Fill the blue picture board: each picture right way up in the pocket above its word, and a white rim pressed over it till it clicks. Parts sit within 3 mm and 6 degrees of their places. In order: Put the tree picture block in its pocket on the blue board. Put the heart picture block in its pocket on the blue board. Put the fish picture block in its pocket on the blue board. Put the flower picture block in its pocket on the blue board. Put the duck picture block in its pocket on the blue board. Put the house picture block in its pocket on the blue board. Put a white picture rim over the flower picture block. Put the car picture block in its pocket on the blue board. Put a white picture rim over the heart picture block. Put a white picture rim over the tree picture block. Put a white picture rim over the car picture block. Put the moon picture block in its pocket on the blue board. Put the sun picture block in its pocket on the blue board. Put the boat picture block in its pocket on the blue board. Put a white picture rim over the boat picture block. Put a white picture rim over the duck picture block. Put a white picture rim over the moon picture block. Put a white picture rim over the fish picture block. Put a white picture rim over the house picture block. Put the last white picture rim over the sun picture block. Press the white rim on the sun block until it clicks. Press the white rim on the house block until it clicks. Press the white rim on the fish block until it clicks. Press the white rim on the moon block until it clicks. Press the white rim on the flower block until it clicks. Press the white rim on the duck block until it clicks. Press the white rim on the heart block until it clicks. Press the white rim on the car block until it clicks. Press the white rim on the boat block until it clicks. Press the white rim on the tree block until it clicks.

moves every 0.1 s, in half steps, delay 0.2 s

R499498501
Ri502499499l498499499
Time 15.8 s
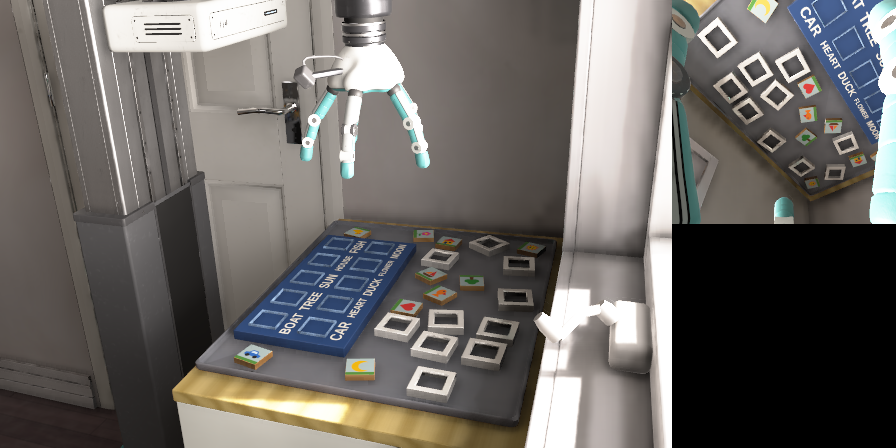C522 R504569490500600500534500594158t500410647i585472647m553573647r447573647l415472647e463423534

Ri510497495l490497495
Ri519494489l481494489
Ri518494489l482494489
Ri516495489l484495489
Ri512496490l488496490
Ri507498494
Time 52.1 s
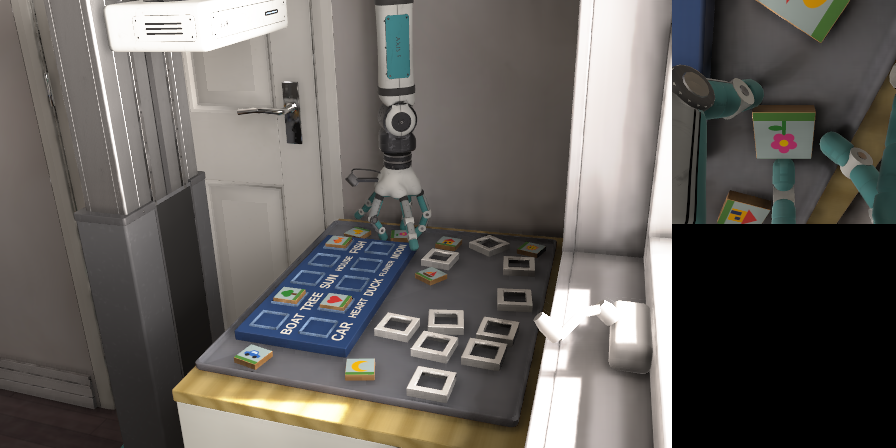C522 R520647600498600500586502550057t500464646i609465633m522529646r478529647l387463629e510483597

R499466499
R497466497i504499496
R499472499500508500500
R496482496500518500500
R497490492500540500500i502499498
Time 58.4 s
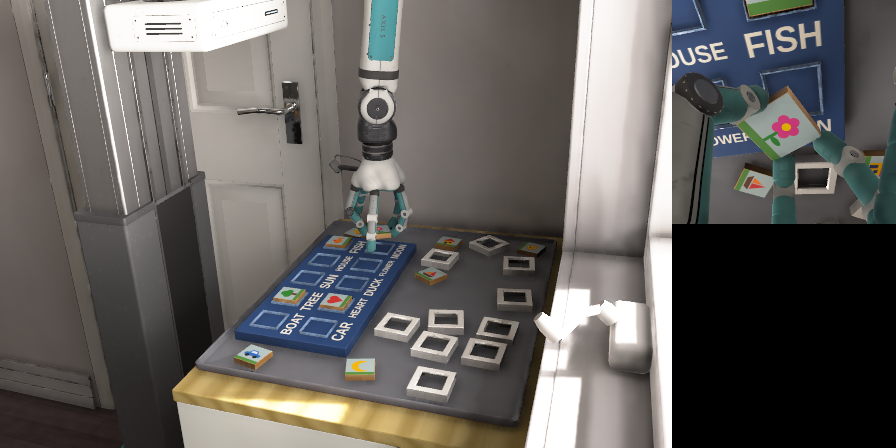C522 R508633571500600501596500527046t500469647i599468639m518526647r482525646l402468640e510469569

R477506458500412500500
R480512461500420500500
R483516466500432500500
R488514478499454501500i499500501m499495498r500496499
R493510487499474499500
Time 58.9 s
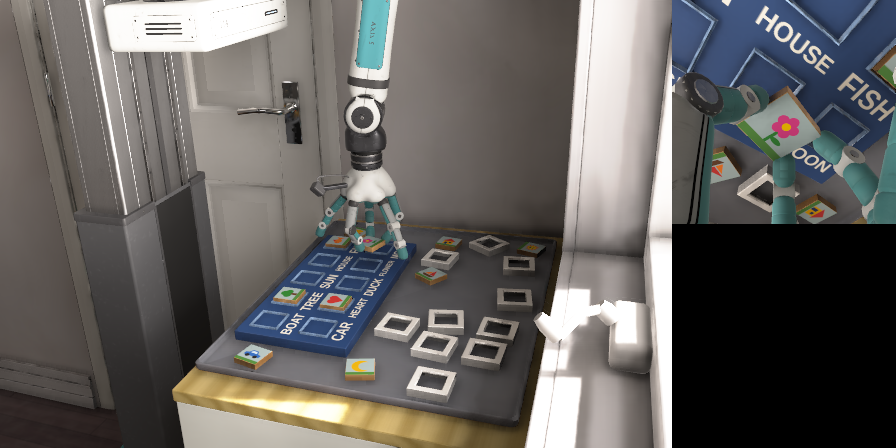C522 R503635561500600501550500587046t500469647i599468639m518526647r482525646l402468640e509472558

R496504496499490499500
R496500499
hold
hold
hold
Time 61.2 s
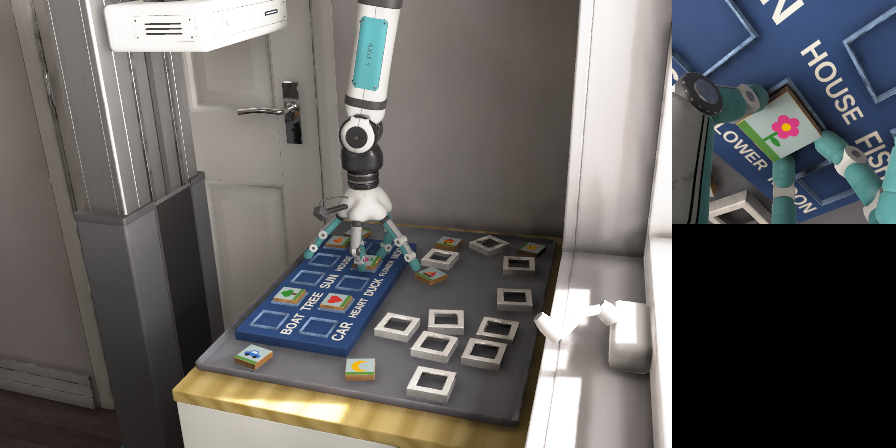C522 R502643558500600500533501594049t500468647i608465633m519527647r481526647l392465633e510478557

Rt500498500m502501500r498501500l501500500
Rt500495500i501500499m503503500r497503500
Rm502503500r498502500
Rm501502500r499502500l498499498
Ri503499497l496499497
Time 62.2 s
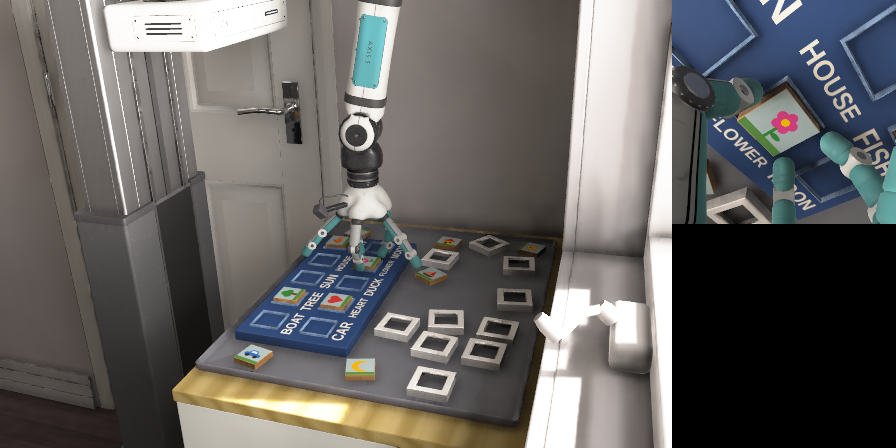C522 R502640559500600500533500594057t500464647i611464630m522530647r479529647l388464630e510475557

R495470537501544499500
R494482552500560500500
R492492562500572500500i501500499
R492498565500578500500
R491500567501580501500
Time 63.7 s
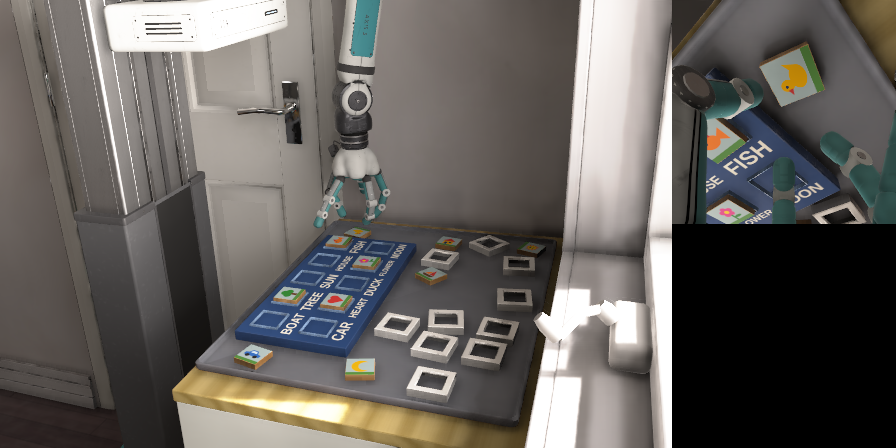C522 R498636603500600500586500448057t500464647i611464631m522530647r479529647l387464629e505473606

hold
hold
hold
hold
R499514499
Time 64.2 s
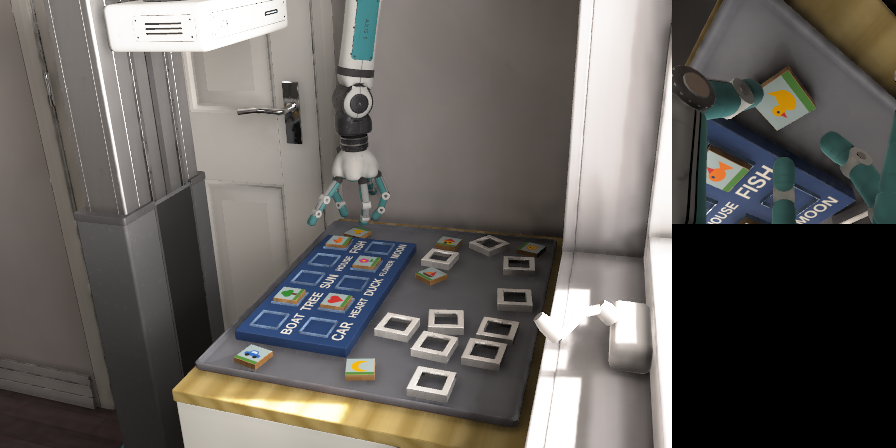C522 R498638605500600500580500441057t500464647i611464631m522530647r479529647l387464629e505473608

R499530499
R499538499
R499536499
R497528497
R499518499501502499500
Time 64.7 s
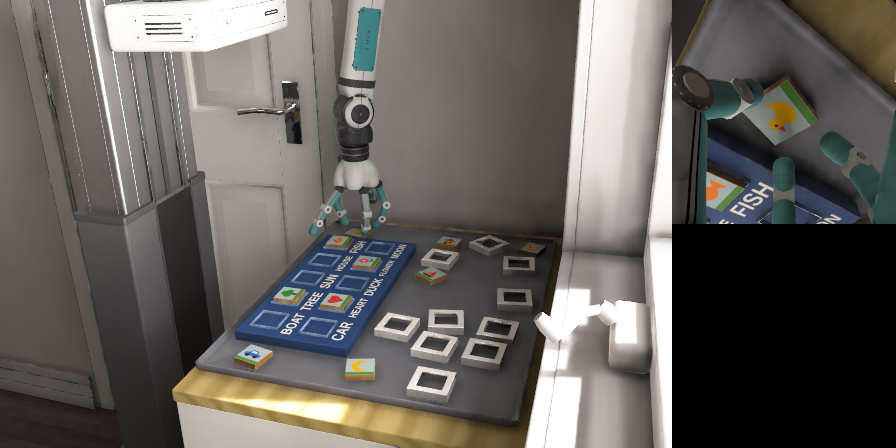C522 R498645605500600500581500441057t500464647i611464631m522530647r479529647l387464629e506481608

R499508499
R499502499500500500500
R496502499
hold
Rt500502500m499498500r501499500
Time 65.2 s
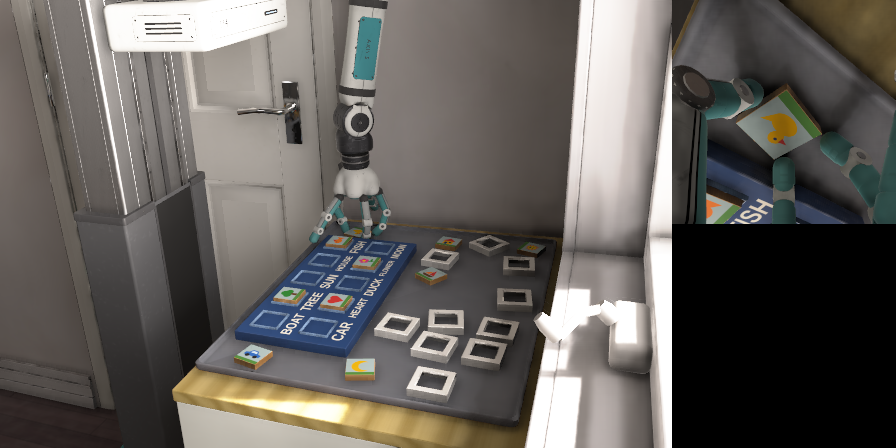C522 R498647605500600500580500440057t500464646i611464631m521530647r479529647l387464629e506483608

Rt500505500m497496500r503496500
hold
Rt500505500m497496500r503496500
Rt500505500m497496500r503496500
Rt500501500m497496500r503496500
Rt500502499m499498499r501498499
Rt500505498i499500500m498497498r502497498l503501503
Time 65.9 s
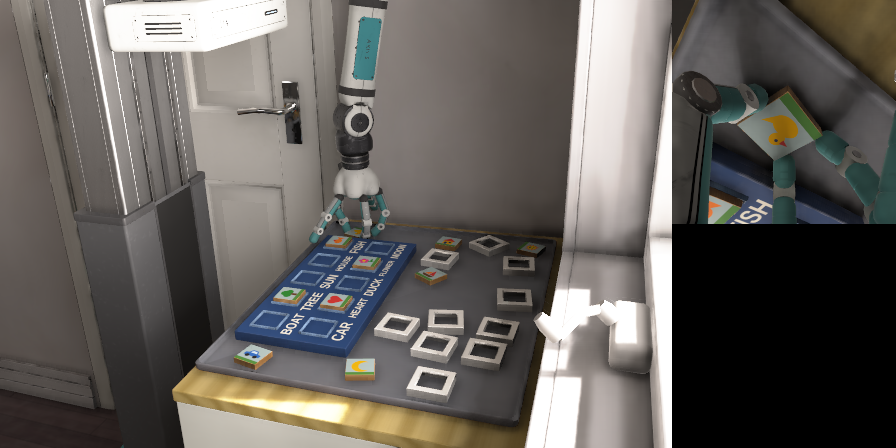C522 R498647605500600500580500440048t500468647i611464631m518526647r482526647l387464629e506483608

Ri497501502l505501504
Ri496501503m498497499r502497499l506502505
R499500499i498501502l506502505
R499490499r501496499l506502504
R497478497i501499499m499497499l505502504
R497466489500504500500t500505498l505502504
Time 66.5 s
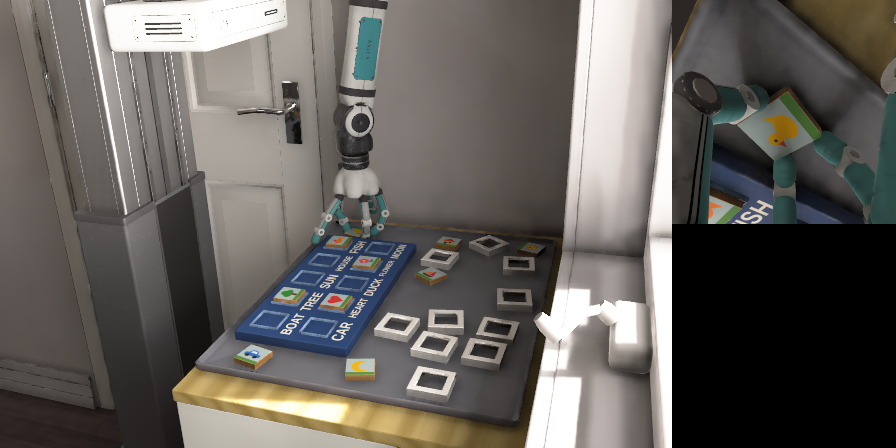C522 R498647605500600500580500440046t500469647i604467637m518526646r482526646l394466635e506483608

R497458475500514500500
R497456446500528500500i499500500l504501503
R493460418500544500500
R492466391500558500500i498501502m500496499
R491470374499568499500i495502503
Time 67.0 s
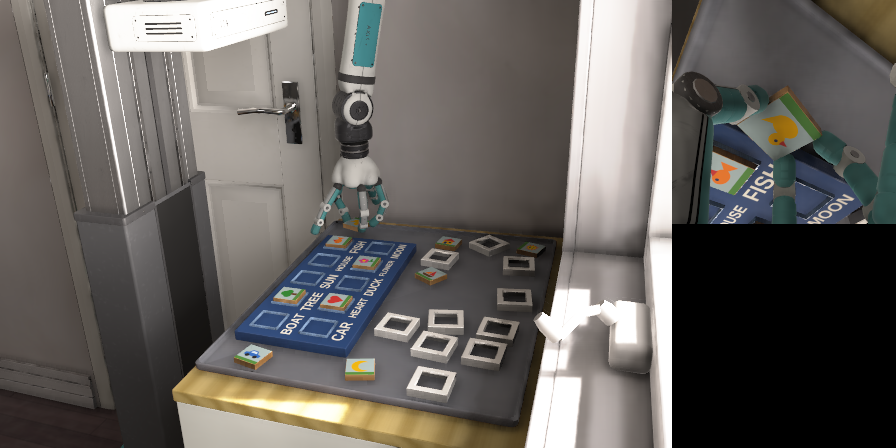C522 R498638597500600500570500429046t500469647i604466637m518526646r482525646l400468639e509473597

R491482366499572499500
R491494366500574500500i499501501
R491502366499574501500i499501501
R491506369497572500500
R492512383497564500500i499500500r500496499
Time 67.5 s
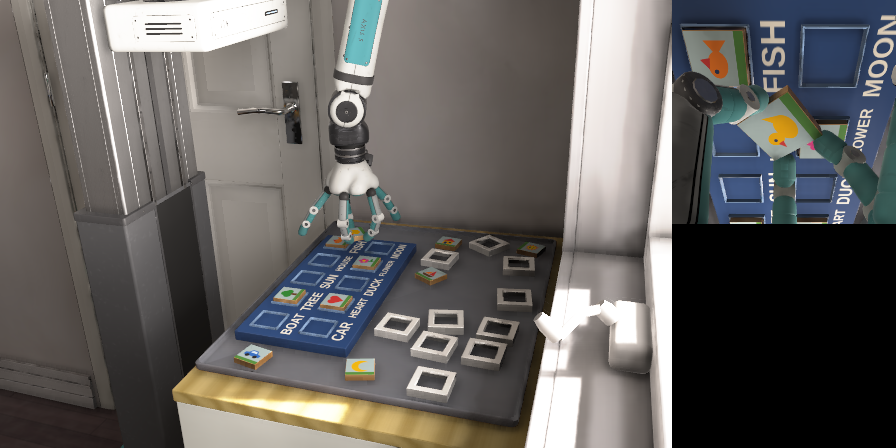C522 R496633563500600501514501401046t500469647i600467639m518525646r482525646l401468640e508470556

R492516403500552500500
R496516435500536500500i499500500
R498512465497520500500
R500506486497508500500
hold
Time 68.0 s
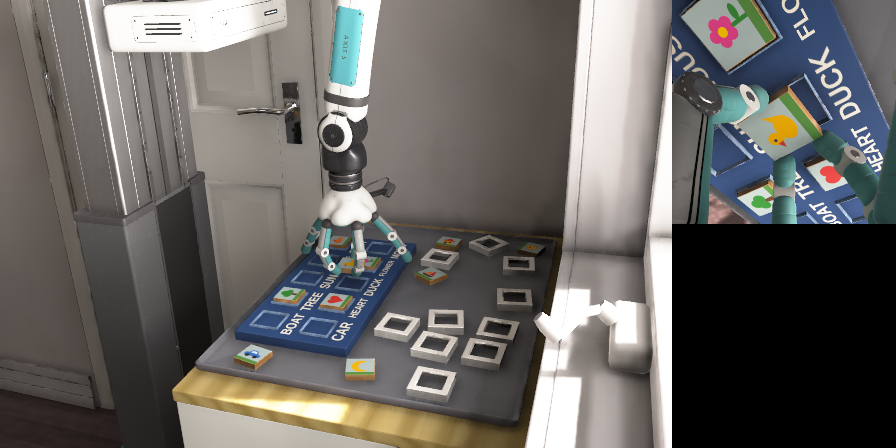C522 R494637538500600501467501406046t500469647i599468640m518525646r482525646l401468640e501473534

hold
hold
hold
R500508500i501500500m500497499
R500516500t500504499i503499499m500498500r500497500l498499499
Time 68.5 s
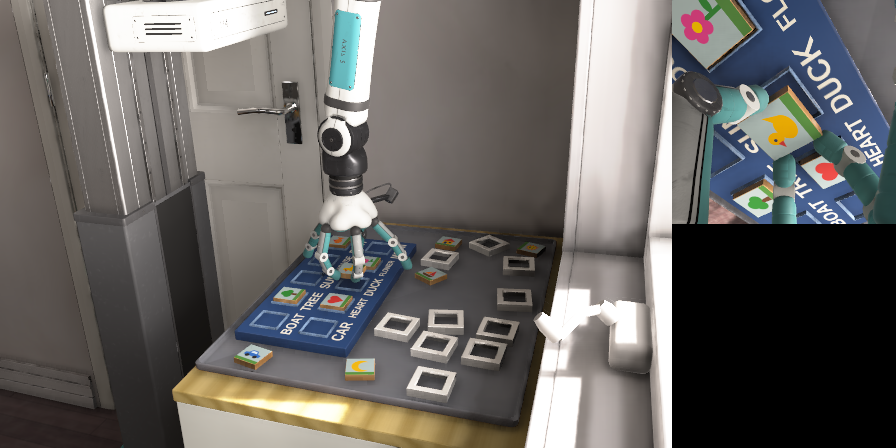C522 R494637537500600500466500406046t500469647i598468640m518525646r482525646l401468640e501473534

R499518499t500503499i504499498m501498500l497499498
R499516499i504499497r499498500l496499497
R499514499i504499497l496499497
R500510500t500503499i504498497l496499497
R497504500i503499497r500498499l496499497
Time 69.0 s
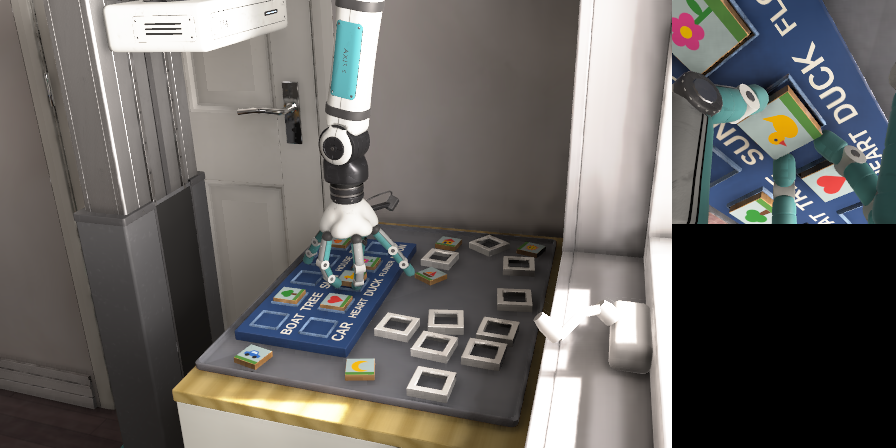C522 R495642537500600500466500406047t500469647i603467638m519526647r482525647l398467638e502478533

Ri502499498m500498499
Ri502499498l497499498
hold
Rm500499500
Ri501500499l498499498
hold
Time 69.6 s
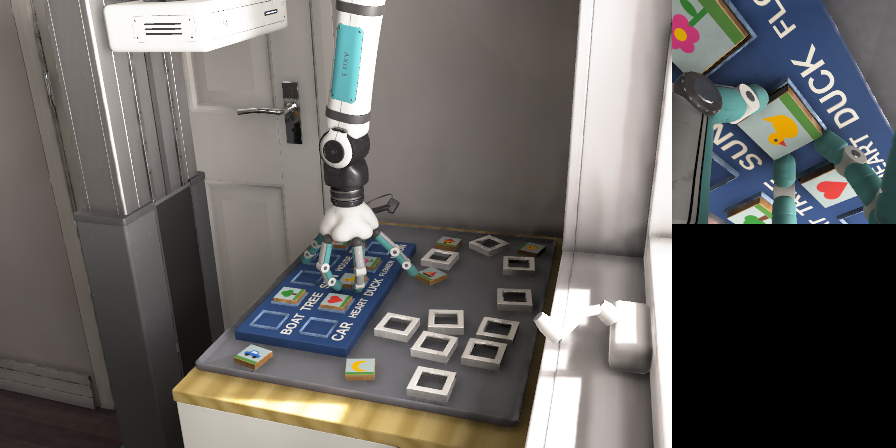C522 R495643537500600500466500406048t500469647i607465634m519526647r482526647l392465634e502478533

Ri501500499
Rt500502500r500499500
Rt500501500m500499500l499500499
Rt500499500i499500501m500501500r500501500
Rm501501500r499501500l499500499
Rt500499500m501501500
Rt500499500m501501500r499501500
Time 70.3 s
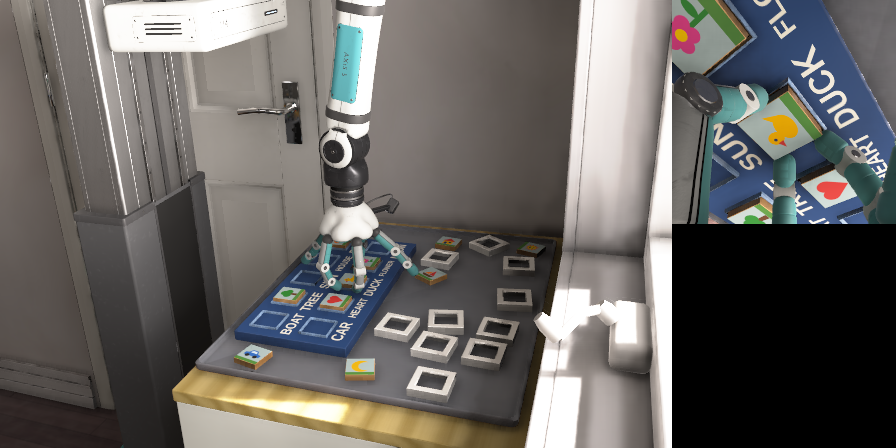C522 R495643537500600500466500406049t500468647i608465633m519527647r482526647l394466635e502478533

Rt500497500m502503500r498503500
Rt500496500r498503500
Ri502500499l496499497
Ri504499497l495498496
Ri504499496
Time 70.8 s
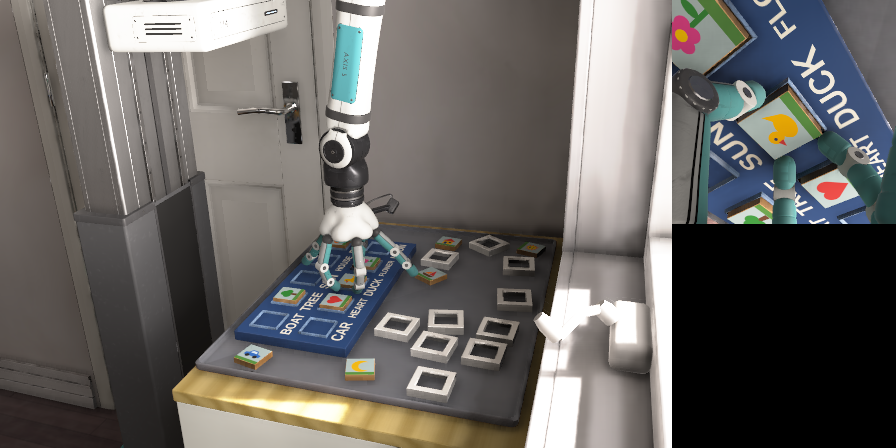C522 R495643537500600500466500406057t500464647i608465634m521530647r479529647l395466636e502478533

R497488500i503499497l496498496
R499476501i502499498l496499496
R506464506i502499498l497499497
R514460514i504499496
R530466532500502500500
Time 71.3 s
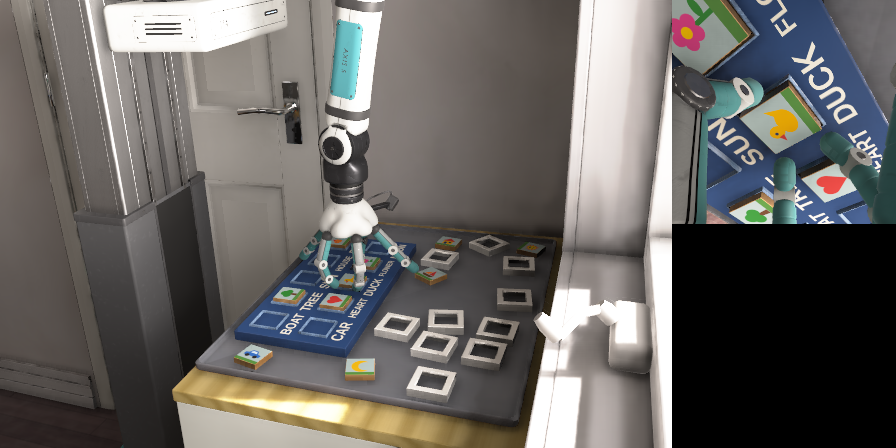C522 R495639537500600500466500406058t500463647i610464632m521530647r479530647l389464631e501474534

R547478549500504500500i503499497
R564488566500506500500i504499496
R574496576500508500500
R580498578500508497500i503499497
R580498578500508494500
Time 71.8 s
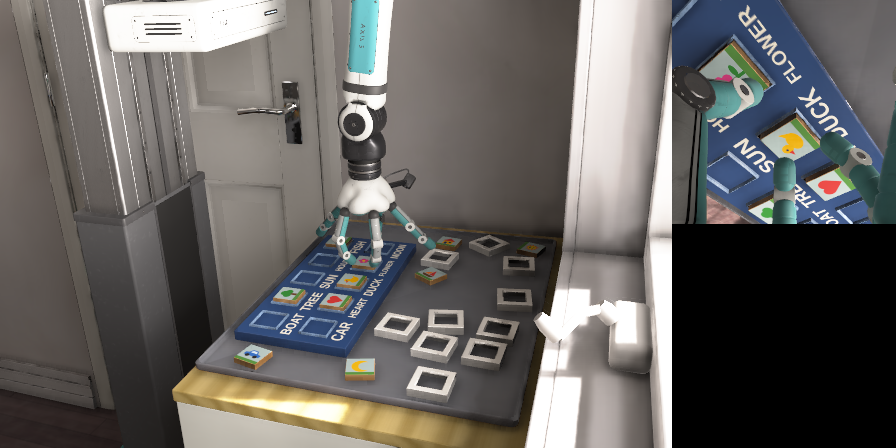C522 R507633549500600499462499407058t500463647i611464631m521530647r479530647l388464630e507469552

R580498578501506499500
R582500580501506501500
R583502578500508503500
R579506577500508500500
R569510570501508499500
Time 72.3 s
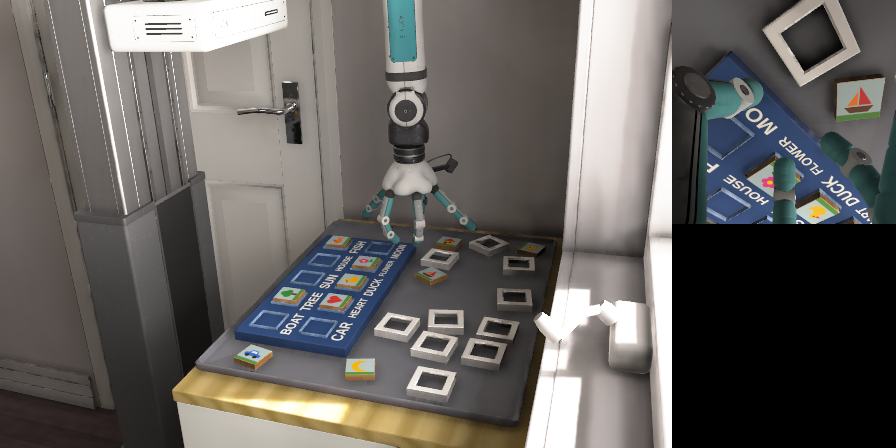C522 R529634571500600500457500410058t500463647i611464631m521530647r479530647l388464630e511471573

R556516557501506499500
R537514536
R520512520500502500500
R507504507
hold
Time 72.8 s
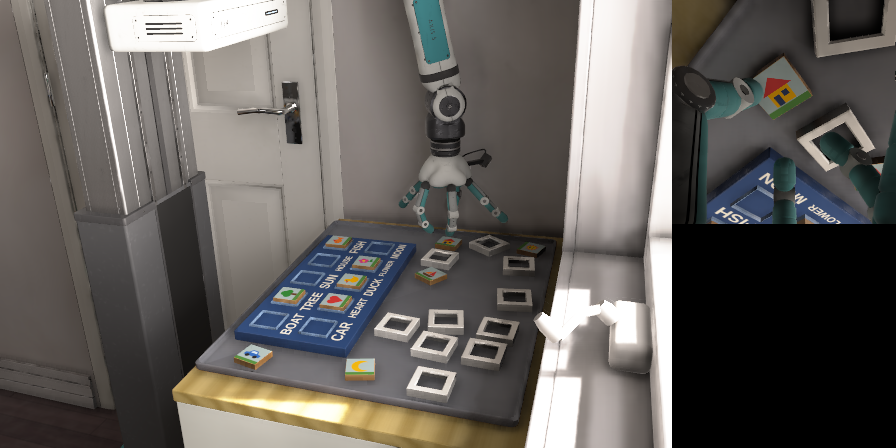C522 R544637586500600499452500412058t500463647i612464631m521530647r479530647l388464630e512478583

R497498500501500499500
hold
hold
R499514499
R499528499
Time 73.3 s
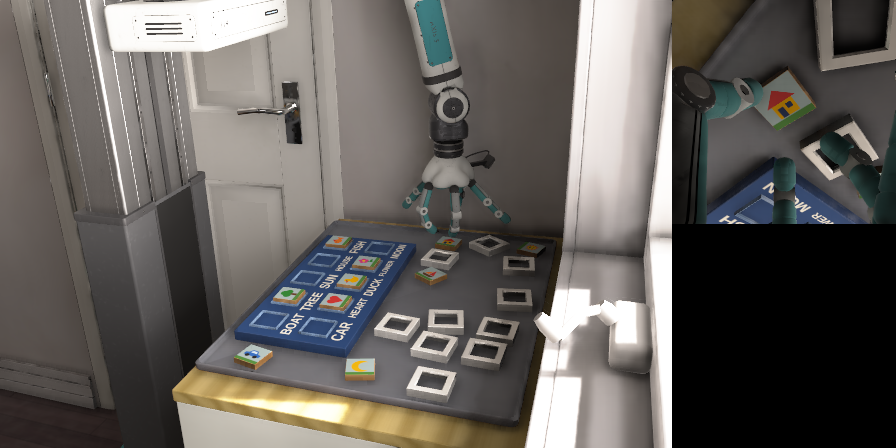C522 R545638586500600500452500413058t500463647i612464631m521530647r479530647l388464630e512479583

R499536499
R497536500500498500500
R497528500
R497518500
R497508497
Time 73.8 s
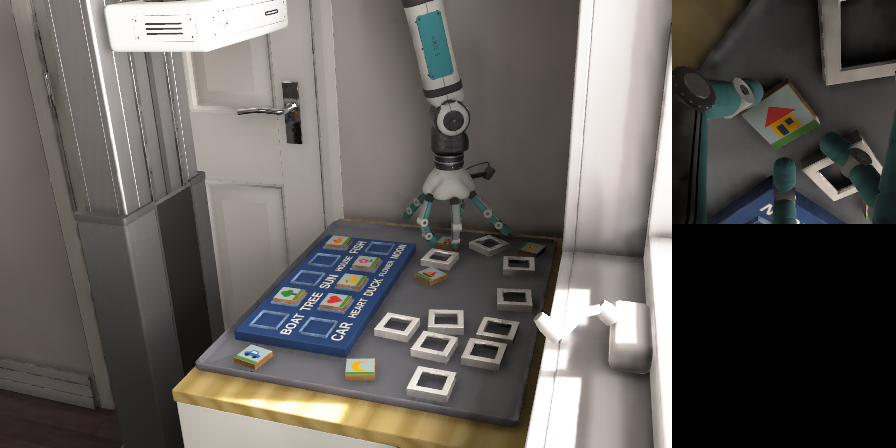C522 R545646586500600500452500412058t500463647i612464630m521530647r479530647l388464630e513487583

R499502499
hold
hold
Rt500504500i501499499m498497500r502497500
Rt500506500m497495500r503495500
hold
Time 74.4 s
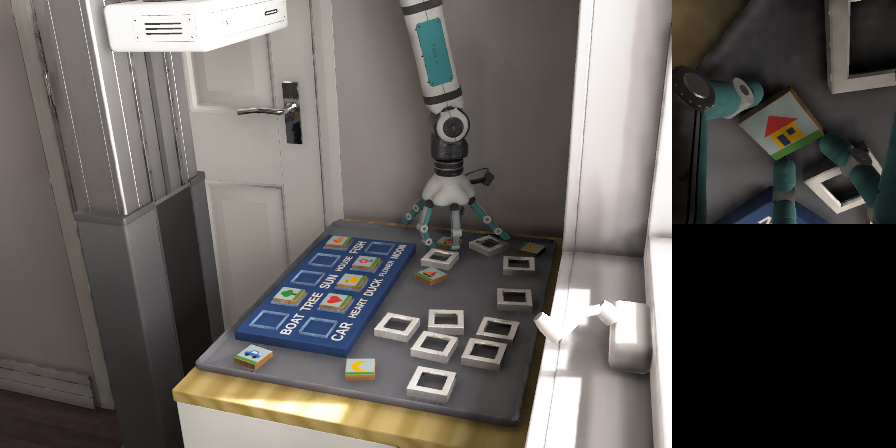C522 R545647586500600500452500412057t500464647i611464631m521530647r479530647l388464630e513488583

Rt500506500m497495500r503495500
Rt500506500m497495500r503495500
Rt500503499m499498499r501498499
Rt500505497i498501502m498497498r502497498l504501504
Ri496502504l506502505
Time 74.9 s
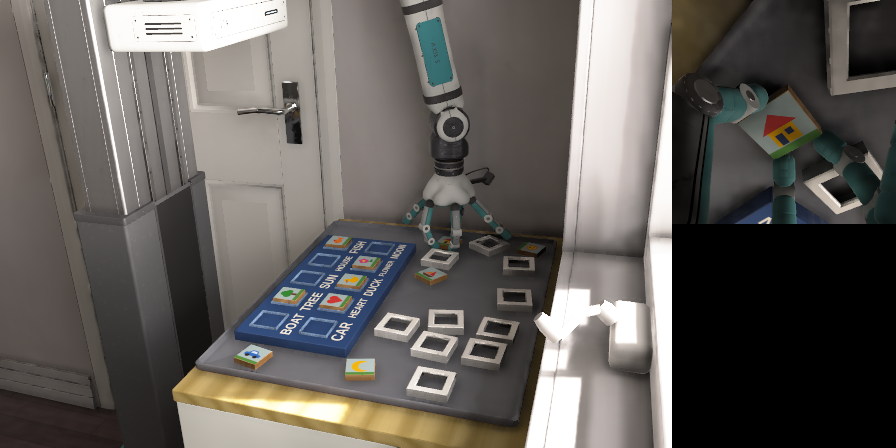C522 R545647587500600500452500412047t500468648i612463630m518525647r482525647l388464630e513488583

Rt500507498i494502505m497496499r503496499
Rl505502504
R496496499i496501503m498496499l506502505
R496486499i495502504l506502504
R491472497500496500500
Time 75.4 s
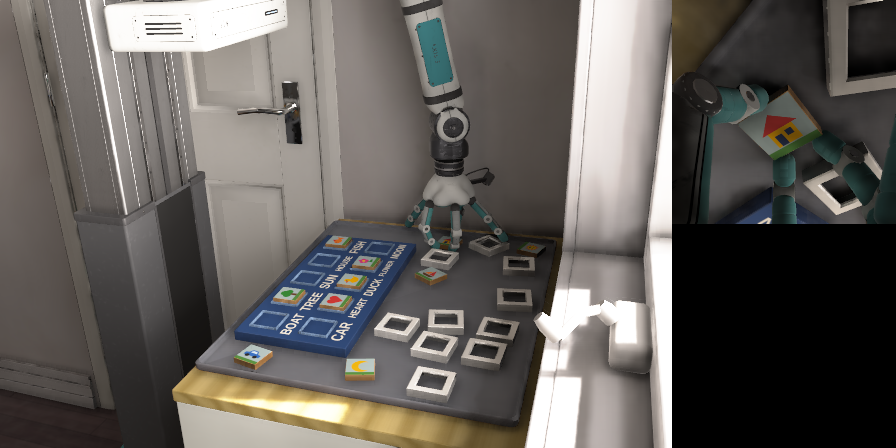C522 R545647587500600500452500412046t500469647i606465635m517525647r483525647l395466636e513488583

R484460493500490500500i495502503r501495499l502501501
R463456486500474500500m499495499l502501501
R436456477500452500500
R406462467501430499500i498501501r501495498
R386466459500414497500
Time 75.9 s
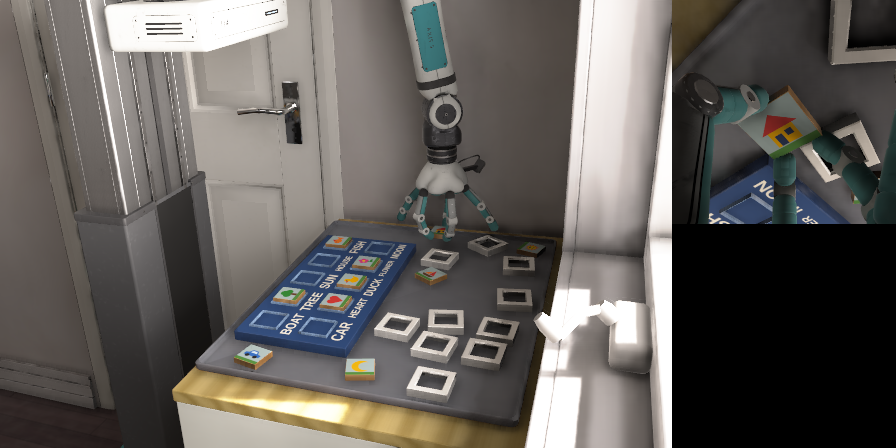C522 R538638584500600500471500404046t500469647i600468639m517525647r483525647l401468639e512477582

R379476458500410497500
R385488460499412501500
R391498463499416504500
R388502460499412504500
R386504462500414503500
